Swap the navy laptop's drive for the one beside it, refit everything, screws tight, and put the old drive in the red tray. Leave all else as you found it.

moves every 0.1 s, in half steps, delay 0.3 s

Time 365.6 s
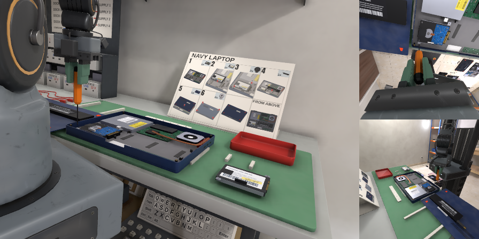C516 R438528406500600500599500487018e446427338

R525480532500592500500
R524494530500594500500
R524500530500594500500
R525500532500594500500
R524500530500592500500
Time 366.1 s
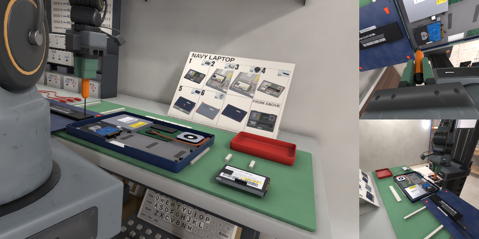C516 R443524412500600500574500433018e447428341

R522500531500592500500
R522500531500594500500
R524500530500594500500
R524500530500594500500
R524500530500592500500
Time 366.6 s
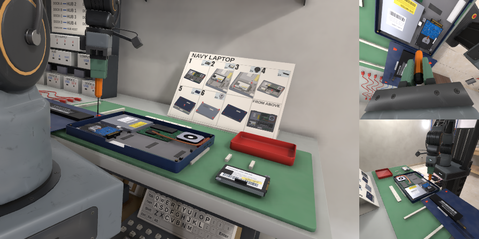C516 R449524420500600500498500400018e449431347

R522498531500592500500
R523500529500594500500
R523500529500594500500
R524500530500594500500
R522498531500594500500
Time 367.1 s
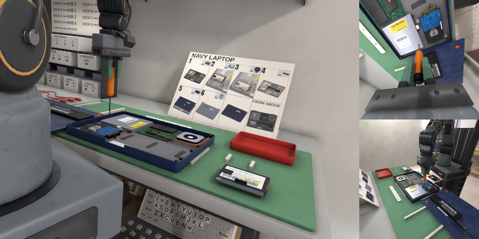C516 R455524428500600500423500436018e451434353

R522500531500594500500
R522500531500592500500
R524500530501592502500
R523500529501594502500
R523500529500594500500
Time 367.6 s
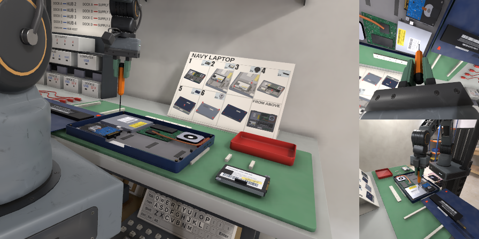C516 R461524436500600500401500516018e453439360

R522500531500594500500
R524500530500594500500
R524500530500594500500
R524498530500594500500
R522500531500592500500
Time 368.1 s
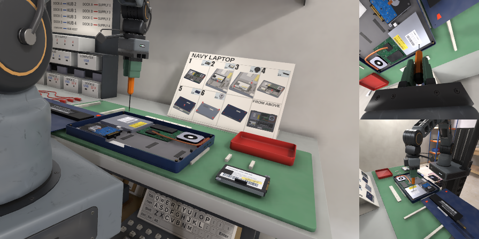C516 R467524444500600500447500585018e456444366

R521500530502592499500
R523500529502594499500
R524500530500594500500
R524500530500594500500
R522502531500594500500
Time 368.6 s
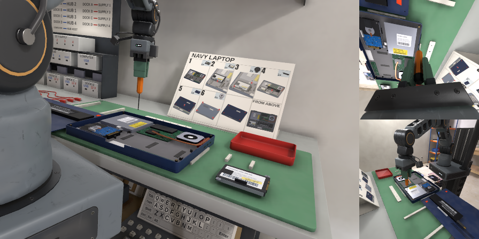C516 R473524452500600500529500596018e459451371

R522508531501594502500
R524520530501594502500
R517530523500592500500
R510532513500586500500
R504520507502556499500
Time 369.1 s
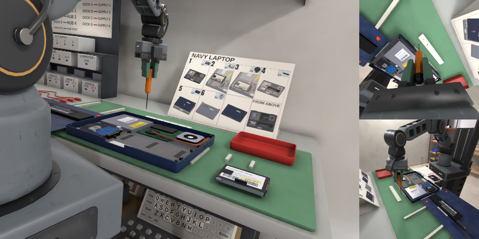C516 R480526460499600500592501540018e462461378

hold
hold
R499498498500500500500
hold
R500500500
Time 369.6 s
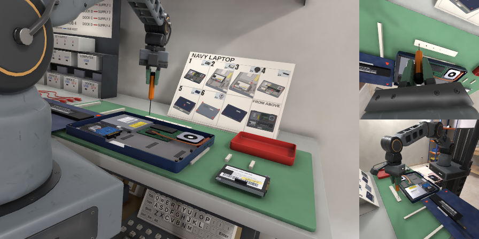C516 R481531462500600500600500500018e463465380

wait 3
R500504500
R501508502
R501510502
R500508500
R502506499
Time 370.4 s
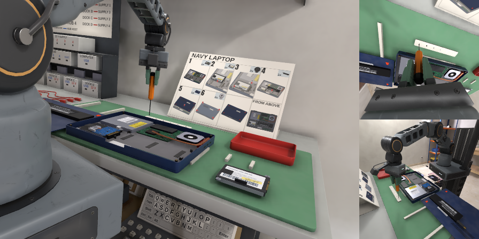C516 R481532462500600500600500500018e463465380

R500506500
hold
hold
R500498500
R500496500
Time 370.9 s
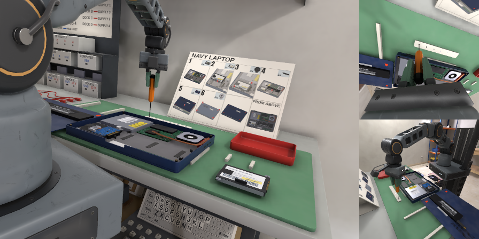C516 R481533462500600500600500500018e463466381

R500492500
hold
R502498499
R502504499
R500506500
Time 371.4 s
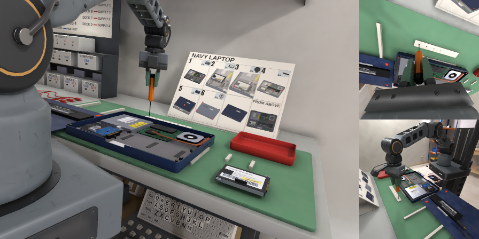C516 R481532462500600500600500500018e463465381

R500506500
hold
hold
R500498500
R500496500
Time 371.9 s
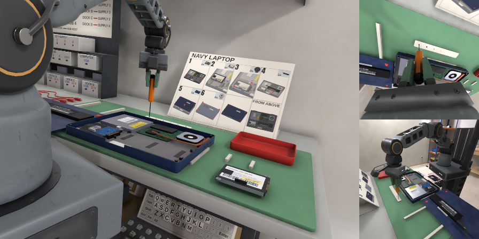C516 R481533462500600500600500500018e463466381

R500492500
R500492500
R501498502
R500504500
R500508500
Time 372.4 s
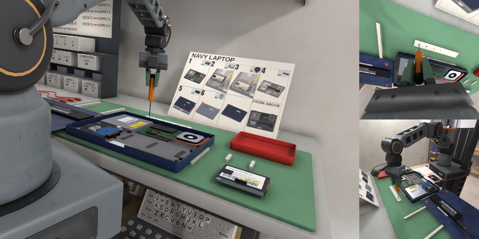C516 R481532462500600500600500500018e463465380

R500506500
hold
hold
R500498500
R500496500
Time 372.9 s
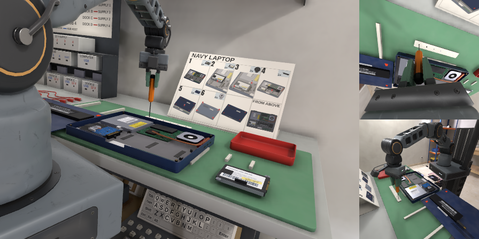C516 R481533462500600500600500500018e463466381

R500492500
hold
R502498499
R502504499
R500506500
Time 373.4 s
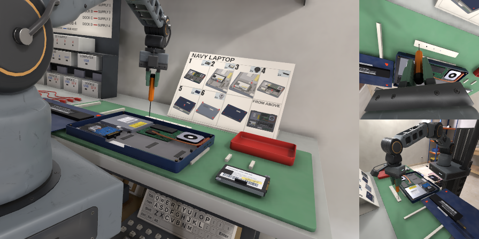C516 R481532462500600500600500500018e463465381

R500506500
hold
hold
R500498500
R500496500
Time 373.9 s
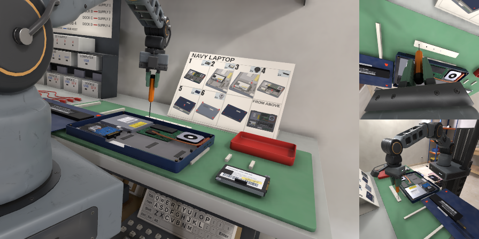C516 R481533462500600500600500500018e463466381

R500492500
hold
R500498500
R500504500
R500506500
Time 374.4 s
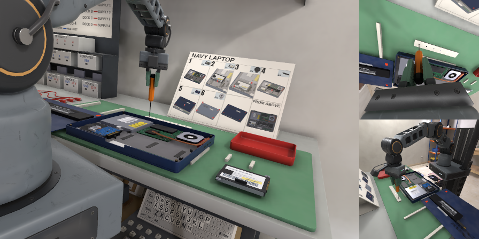C516 R481532462500600500600500500018e463465380

R500506500
hold
hold
hold
R500498500
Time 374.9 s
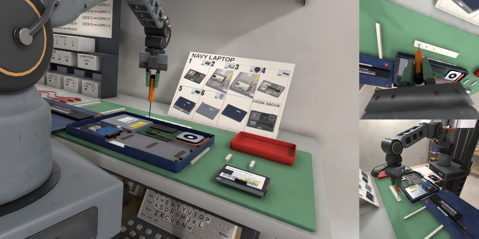C516 R481533462500600500600500500018e463466381

R500496500
R500492500
R500490500
R501488502
R500490500
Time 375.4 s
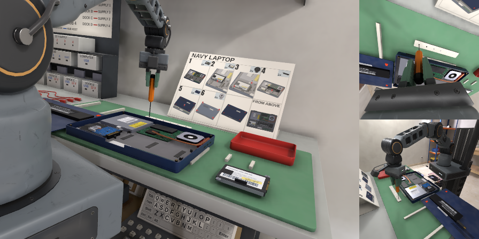C516 R481533462500600500600500500018e463465381

hold
R500498500
hold
hold
hold
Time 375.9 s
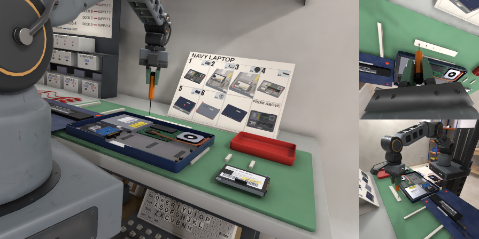C516 R481531462500600500600500500018e463465380

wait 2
R499504498
R499508498
R500510500
R502510499
R502508499
R500504500
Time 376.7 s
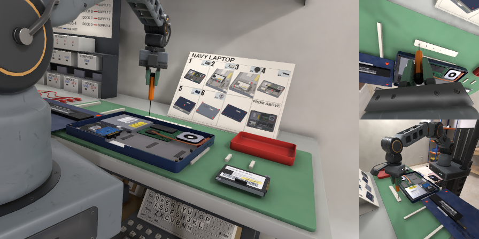C516 R481532462500600500600500500018e463465381

R500502500
hold
hold
hold
R500502500
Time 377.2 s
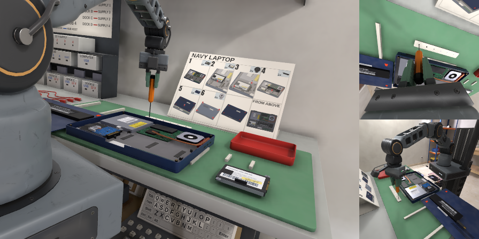C516 R481533462500600500600500500018e463466381

hold
R500502500
hold
hold
hold
R501498497
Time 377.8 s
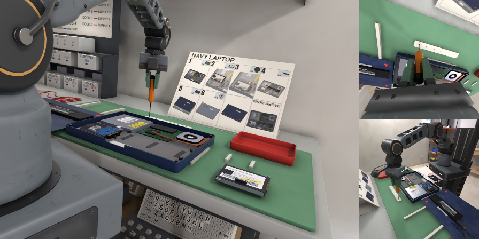C516 R481534462500600500600500500018e463466381

R502498495
R502498492
R504500491
R504498491
R502494492
R502484492497496499500
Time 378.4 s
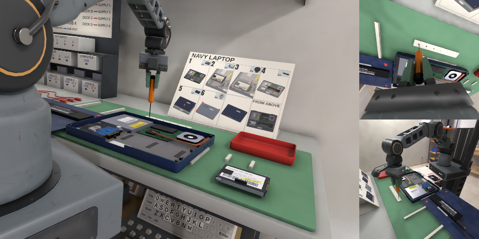C516 R481534461500600500600500500018e463464380

R506462490496476497500
R513446486497452495500
R530450467496426493500
R550468449492408493500
R566484433490400494500
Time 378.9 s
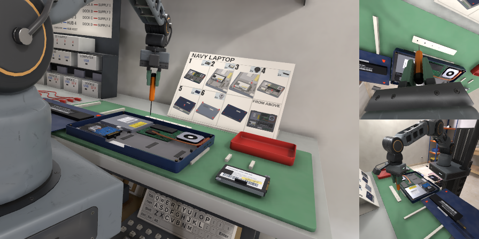C516 R482528458501600499599499512018e463460377

R572494428488398495500
R573498425485398494500
R575500426484398495500
R575502426482398496500
R575502426480400497500
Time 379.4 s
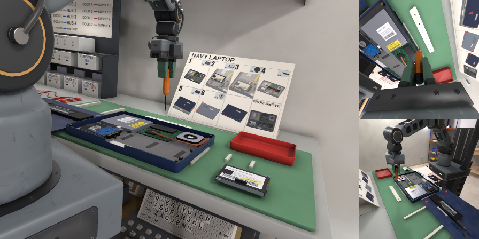C516 R497522443509600496557499582018e467448367

R575500424478400498500
R575500424477400499500
R575500426477400499500
R574502427475400500500
R574502427471400502500
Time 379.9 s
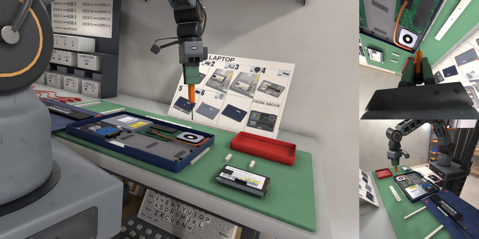C516 R517523423517598491469514594018e473441357

R575502426470400503500
R575502426470402503500
R575500424468402504500
R575502424466404505500
R574504427463404504500
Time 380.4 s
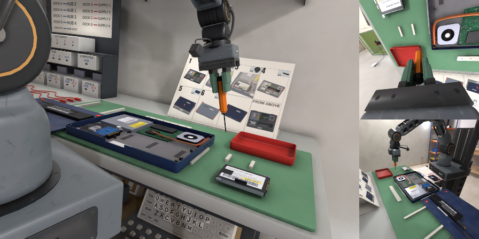C516 R536523403525596486408528528018e478438349

R571512431462404505500
R565524441461406508500
R550544458465418508500
R533558477471434505500
R516552491480458502500
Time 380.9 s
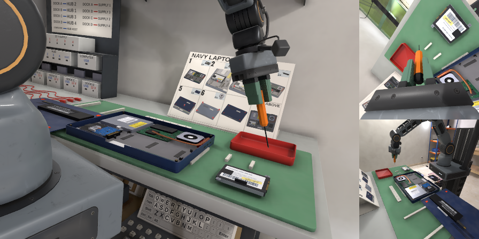C516 R555525384533593482422517440018e484438343

R507538496491480500500
R502520499
hold
R499502503500500500500
hold
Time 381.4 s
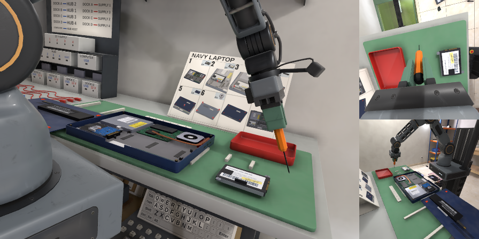C516 R561536379538590480453500412018e489442345

R500500500
R500500500
R500502500
R500504500
R500504500
R500504500
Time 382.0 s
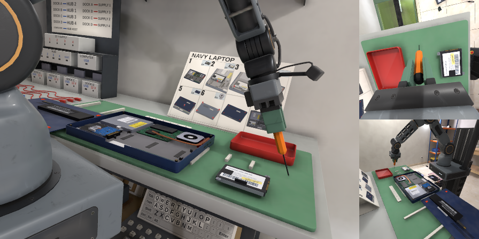C516 R561538379538590480453500412018e489443346

R500504500
R500500500
hold
hold
hold
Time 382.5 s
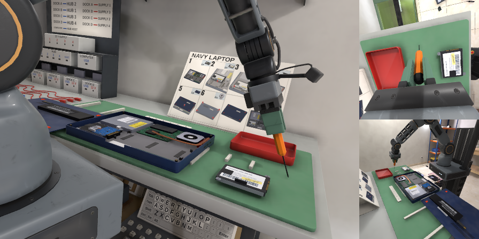C516 R561538379538590480453500412018e489443346

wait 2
R500500500500500500509
hold
R497502502501500502500
R491504505503500505500
R484508509504500507500
R481510511505500509509
R476514511506500510500
R475518512505500513500
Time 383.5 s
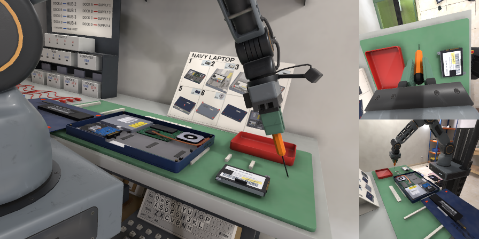C516 R560539380536591481453500412019e489443346

R473520513505500513500
R476520514507500512500
R477522513507500512500
R477522513507500512500
R477524513507500512500
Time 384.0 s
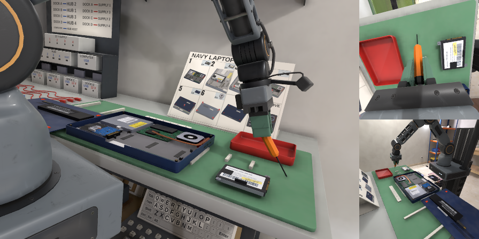C516 R554543383527595485453500412019e489444347

R478524510507500512500
R480526509507500512500
R483526510506500510500
R483526510507500512500
R484526509507500512500
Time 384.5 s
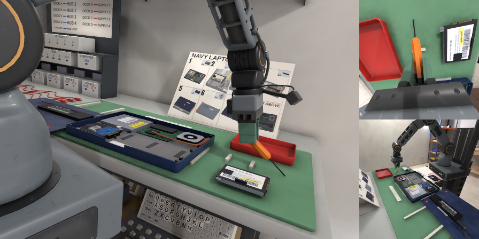C516 R548549386517598491453500412019e491446349

R486528508507500512500
R486528508507500512500
R487526505506498510500
R490520503504500507500
R494516501501500506500
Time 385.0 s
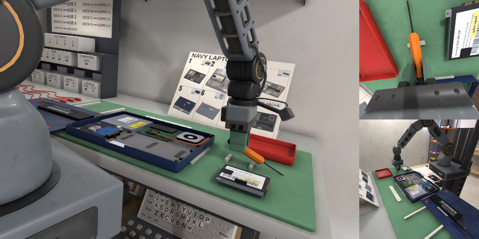C516 R544557389506600497453500412019e494449350

R497512502501500506500
hold
hold
R500502500500500500516
hold
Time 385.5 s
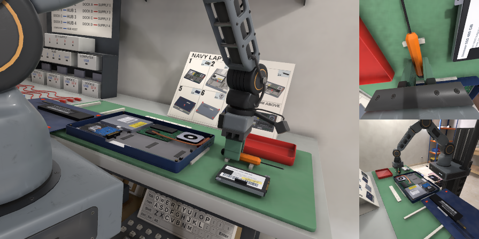C516 R542561389500600499453500412019e495451351

hold
hold
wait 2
R500500500
hold
hold
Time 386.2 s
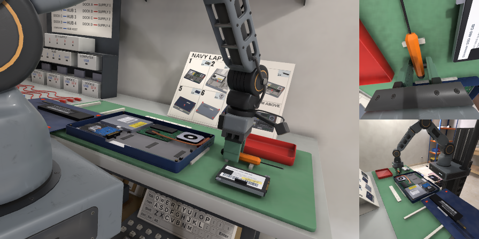C516 R542561389500600500453500411035e495451351

R500470500
R492444502500500500480
R457440505
R417458512
R391478517
R381492516
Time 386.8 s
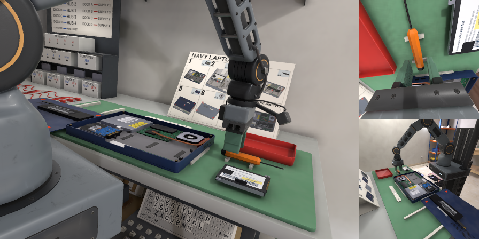C516 R539552390500600500453500412035e491446349

R378500515501500502500
R377500518
R377500518
R376500516
R376500516
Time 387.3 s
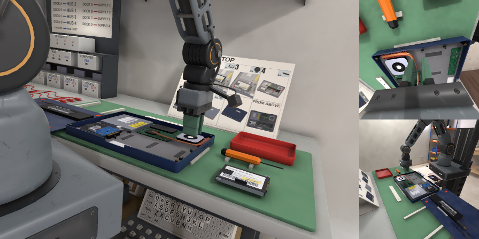C516 R511550394500600500453500412015e478438348

R375500517
R376500519
R377500518
R379500517
R385502516
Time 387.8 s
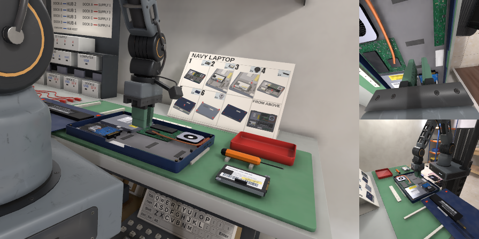C516 R476549399501600500453500412015e460433349

R408516512
R437530510
R467538507
R489536504
R498522501
